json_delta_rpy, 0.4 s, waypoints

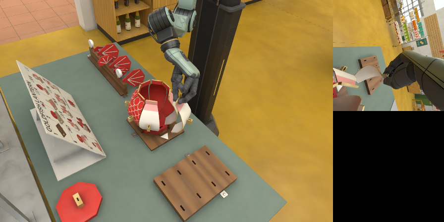R 437 376 1028, 43 25 -87, -45 89 4, 0, tips 19 46 149, 31 65 150, 8 66 150, -13 51 67. Base. Camera 850 794 1584, -44 -52 -73, -80 60 6

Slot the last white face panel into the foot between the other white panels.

{"arm": {"position": {"x": 10.6, "y": -45.5, "z": -19.8}, "rotation": {"roll": -0.4, "pitch": -0.5, "yaw": -23.0}, "thumb": {"thumb_x": 1.9, "thumb_y": 13.4, "thumb_z": -4.1}, "index": {"index_x": -1.7, "index_y": -7.3, "index_z": -2.7}, "middle": {"middle_x": -1.0, "middle_y": -4.5, "middle_z": -2.4}, "ring": {"ring_x": 0.1, "ring_y": -0.8, "ring_z": 0.6}}, "base": {"forward": -0.2, "left": 0.0, "turn_left": 0.0}}
